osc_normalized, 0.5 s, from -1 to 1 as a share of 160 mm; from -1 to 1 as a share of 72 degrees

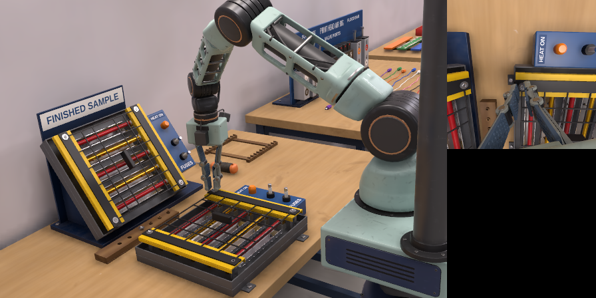R 591 -125 93, 0 0 -100, -95 -30 0, 13. Base. Camera -316 909 714, 60 -72 -36, -79 -61 -8

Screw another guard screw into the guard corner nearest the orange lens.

[0.000, 0.000, 0.002, -0.002, -0.001, 0.785, 0.81, 0.000, 0.000, 0.000]
